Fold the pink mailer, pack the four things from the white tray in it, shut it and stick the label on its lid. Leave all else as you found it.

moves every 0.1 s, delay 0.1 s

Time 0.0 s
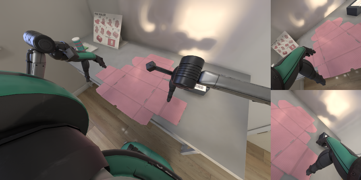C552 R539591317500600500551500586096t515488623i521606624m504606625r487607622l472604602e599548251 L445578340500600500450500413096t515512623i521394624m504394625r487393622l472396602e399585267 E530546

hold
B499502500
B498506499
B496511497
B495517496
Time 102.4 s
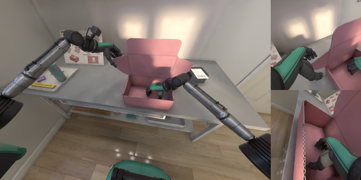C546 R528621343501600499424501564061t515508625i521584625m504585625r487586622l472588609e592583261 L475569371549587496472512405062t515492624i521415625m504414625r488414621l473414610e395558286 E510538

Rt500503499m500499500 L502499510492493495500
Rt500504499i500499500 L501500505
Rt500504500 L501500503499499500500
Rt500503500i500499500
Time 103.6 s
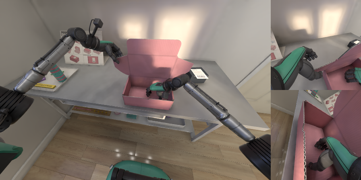C546 R528621343499600500424500564062t515508624i521584626m504585625r487586622l472588609e592583260 L476568376557582491483501401053t515488624i521420625m504419625r488418621l473417611e400559290 E510538

L500501503502499500500t500496500i500505500m500505500r500505500l499496498
L500501503t500496500i500505500m500505500r500505500l499492498
L500501502t500496500i500505500m500505500r500505500
L500501499499495500500t500496500i500505500m500505500r500505500
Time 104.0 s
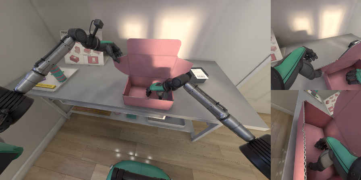C546 R528621343500600500424500564062t515508624i521584626m504585625r487586622l472588609e592583260 L476568377557582494484504401042t515483624i521426625m504425625r488424622l473416611e399559290 E510538

L500501494499484500500t500496500i500504500m500505500r500505500l500498499
L501501489498476500500t500496500i500504500m500505500r500505500
Rt500501501 L502501488498474500500t500496500i500504500m500505500r500505500
L503501488498474500500t500496500i500504500m500505500r500505500
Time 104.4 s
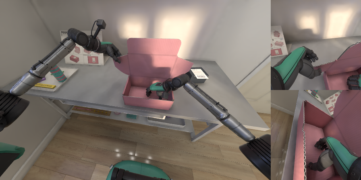C546 R528621343500600500424500564062t515508624i521584626m504585625r487586622l472588609e592583260 L476568374557582506508502400030t515478624i521433625m504432625r488432621l472410609e396559287 E510538

L505501489499473500500t500496500i500504500m500505500r500505500
L506501489499473500500t500496500i500505500m500505500r500505500
L508500488499474500500t500496500i500505500m500505500r499500500
L509500488499475500500t500496500i500505500m500505500r500499500
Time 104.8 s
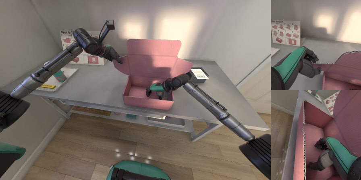C546 R528621343500600500424500565061t515508624i521584626m504584625r487586622l472588609e592583260 L477568370552582524540501408021t515474624i521437625m504438625r488436622l472410609e398560288 E510538

L509500490499477500500t500496500i500505500m500505500
L508501493499482500500t500496500i500505500m500505500
L506501495499488500500t500501500i500505500m500505500e513500510
L505501497499494500500i500505500m500500499
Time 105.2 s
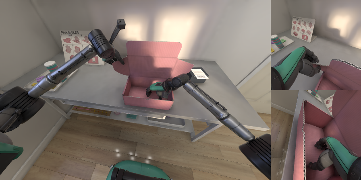C546 R528621343500600500424500564061t515508625i521584626m504584625r487586622l472588609e592583260 L479568366543581539567500426011t514470625i521443625m504443626r488431623l472410609e406562293 E510538

Lt501499500i500503500m500502499r500503499l500502501
Lt502488497i500504498m500504498l500503501
L501501501499500500500t503479493i500508496m500507497r500505498
Lt503474491i499510495m501509496r500506498l500501500
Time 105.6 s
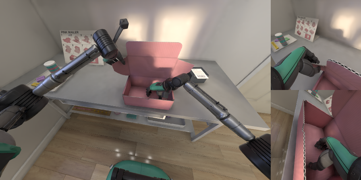C546 R528621343500600500424500564061t515508625i521584626m504584625r487586622l472588609e592583260 L480568365541582541571500430007t514468624i521450624m504443626r487431622l472412609e407562294 E510538

L501500501t503477491m501510495
L500500501t503479492l500501500
Lm500510495
Lr501505499
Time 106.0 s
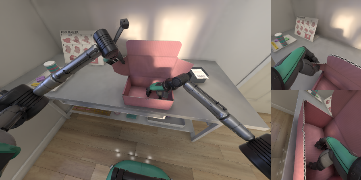C546 R528621343500600500424500564061t515508625i521585626m504585625r487586622l472588609e592583260 L480568365541582541571500429001t514465623i520453623m504444625r487433622l472413609e407562294 E510538

L498504501503502500500t501489497i500503499m500505498r500502499
L496510502509508499500t500499500i501500500m501500500r500499500l500499500
L495516502512513499500t500501500i500499500m501499500r500498500l500498500
L494520502512515499500t500501499i500498500m500498500r500497500l500497500
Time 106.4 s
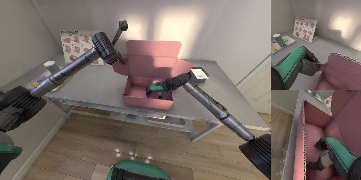C546 R528621343500600500424500564061t515508625i521585626m504585625r487586622l472588609e592583261 L480568366543579544567504426002t514466624i520453623m504445625r487434621l472413610e404562292 E510538

L494518502510516499500t500499499i499500500m499500500r499500500l501500500
L494515501507517500500i499500500m500499500r500499500l501500500
L493513500505517501500t500506501i500491501m500492500r500494500l500494498
L492513499503518502500t501511501i501478502m500487500r500490500l500493498
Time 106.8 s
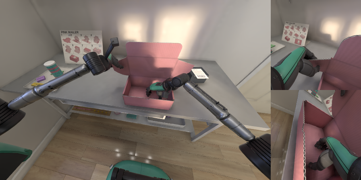C546 R528621343500600500424500564062t515508625i521584626m504584625r487586622l472588609e592583260 L478575366554572544549515414005t514467623i519451623m504443625r487432621l473413610e393562281 E510538

L492512499501518502500t501507501i501483501m500493500r500496500
L492511499500517502500t501509500i502482499m500493500r500495500l500494497
L492510498500517502500t500510500i501490500m500491500r500493500l500492496
L493510497500517502500t500507500i501494500m500490499r500494500l500494497
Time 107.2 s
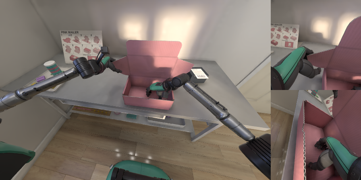C546 R528621343500600500424500564062t515508625i521585626m504584625r487586622l472588609e592583260 L475579365561573531526519405030t515476624i520430625m504431626r487424621l473406607e385557274 E510538

L495509494500516502500t500504500i500499501m499493499
L498508489500514502500t500505500i500496501m499491499r500495500l500496498
L502507484500513502500t500507500i500494501m500494500r500494500
L508506480500512502500i500494500
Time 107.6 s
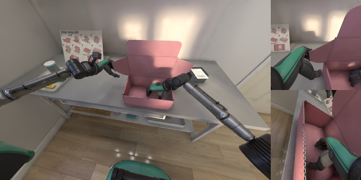C546 R528621343500600500424500564062t515508625i521585626m504584625r487586622l472588609e592583260 L473583361564575517504519402048t515484624i521422625m504420625r487418622l472399604e382552270 E510538

L514506479499511502500t500503500m500500501r500499500
L520505481499509502500r500502500l500501501
L525503485500509502500m500501500r500503500l500502501e505503508
L529503490500510502500i501504500r500503500l500503502
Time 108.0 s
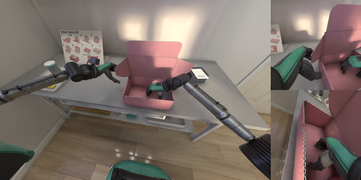C546 R528621343500600500424500565062t515508625i521584626m504584625r487586622l472588609e592583260 L477585353564576508489519403059t515489624i520413625m504417625r487414622l472396603e381551268 E510538

L530502495500511502500l500503502
L527501501499510502500i502505500l500502501
L521499503500507502500l500503501
L514499504500505501500l500503501
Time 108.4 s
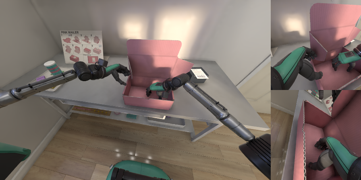C546 R528621343500600500424500565062t515508625i521585626m504584625r487586622l472588609e592583260 L488586350562578500475519405057t515490624i520417625m504417625r487416622l472401605e385554274 E510538

L508500503l500502501
Ll499501500
Li500499501l499501500
Ll500502501
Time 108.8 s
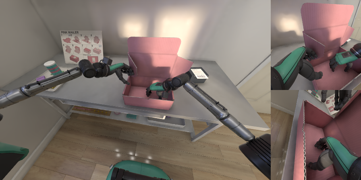C546 R528621343500600500424500564062t515508625i521585626m504584625r487586622l472588609e592583260 L491585350562579497471519406056t515489624i522419625m504417625r487417622l472407608e387556277 E510538

Li500498500l500503501
Rm500501500 L490500501500501501500t500503500i500495500m500497500r500497500l500501501
Rt500499500i500502500m500503500r500502500l501501500 L472500502499502503500i500494500l500501500
Rt500497500i500504500m500505500r500504500l500503499 L460498502501506506500t500502500i500494500l500501500
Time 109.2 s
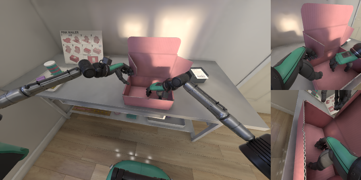C546 R528621343500600500424500564062t515508625i521585626m504584625r487586622l472588609e592583260 L490585350561579497470519407057t515490624i521418626m504417625r487416622l472410609e386555276 E510538

Rt500496500i500505500 L460496501504511508500i500496500l500503501
Rt500495500i500506500m500504501l500503500 L467493495509515511500
Rt500495500m500503501 L475491486514517514500i500501500
Rt500494500 L482490476518518515500i500502500
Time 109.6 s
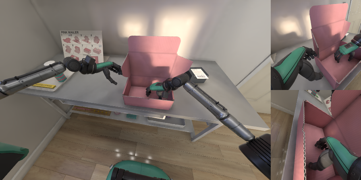C546 R528621343500600500424500564067t515507624i521590626m504588625r487590622l472592608e592583260 L473584349549587495453522415063t515492624i521412626m504414625r487414622l472412609e379547267 E510538

R502507498m499504501 L486489469520518515500
R502502498t500494500i500499500m499505501l500499500 L493491469518518516500
R502492498t500493499m499505500 L503495474514516515500
R502476498t500498500m500504500l500501500 L518500484508514514500
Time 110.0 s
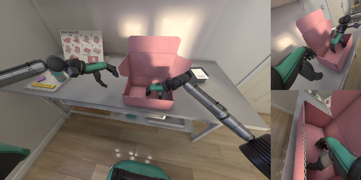C546 R528621343500600500424500564073t515502625i521590626m504590626r487590622l472591608e593583260 L467580337530595510428529437062t515492624i521414626m504414625r487414622l472412610e375539259 E510538

R503457498500499500500t500502500m501500500l500501500 L531505493501510514500
R508448494t500506500i500496500m501496500r500496500l500496501 L542509501496508513500e528532552
R514444491500500500500t500505500m500495500 L548511506493506513500e538530559
R524448486501502502500t500505500m500495500l500497501 L550513508493505511500
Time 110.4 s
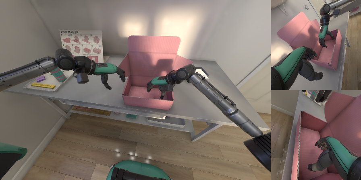C546 R529606341500600500423500564072t515503624i521589626m504591626r487589622l472591609e595579262 L477582335515598509416517448062t515492624i521414626m504414625r487414622l472412610e381547270 E510538

R534456482503504504500t500504500m500499500 L548514510495505509500
R544466478506507506500t500511500i500496500m500498500 L542517511497505506500
R552475475508510508500t500502500i500499500 L536521512498506504500
R557482476509512510500t500498500 L528526512499505501500
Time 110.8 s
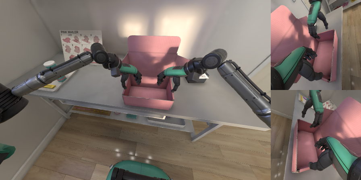C546 R542587335495600505427493568061t515510624i521585626m504587626r487586622l472588609e606573254 L496588338501600501411501454062t515492624i521414626m504414625r487414622l472412610e399556290 E510538

R558486478508513511500 L521532511500504500500
R555489486505515512500 L513537508501503500500
R551491496500517514500 L507541506501503500500
R547493509494519516500 L503541504
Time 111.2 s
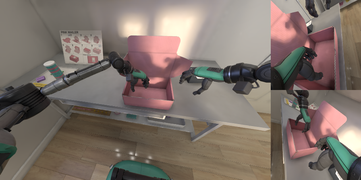C546 R564580327483597519443474578061t515509624i521585626m504586626r487586622l472588609e620567228 L505600343499600500408499460062t515492624i521414626m504414625r487414622l472412610e409562295 E510538

R543495521489520518500 L501537503
R536497531487520520500 L500530502e501508497
R527498538488520521500 L500523501
R517499545490520521500 L500516500
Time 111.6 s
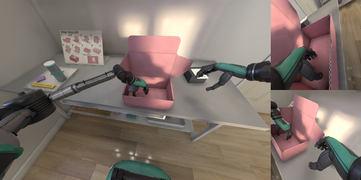C546 R582577334463592515475474593062t515509624i521585626m504586626r487586622l472588609e621566226 L506616344500600500408500461062t515492624i521414626m504414625r487414622l472412610e411567294 E510538

R506501553493520521500 L500511499
R490505545496517517500 L500507499
R473510524498512509500
R465514504500507502500 L499505499
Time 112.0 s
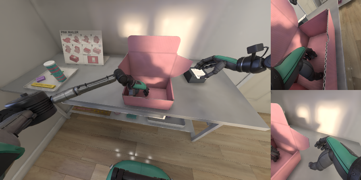C546 R584577353442579518507483598062t515509624i521585626m504586626r487586622l472588609e614572241 L507620344501600500408501461062t515492624i521415626m504415625r487414622l472412610e411568293 E510538

R466514494501505500500 Li500499500
R473512488501504500500
R479510483501504500500
R482509478501504501500e507500478
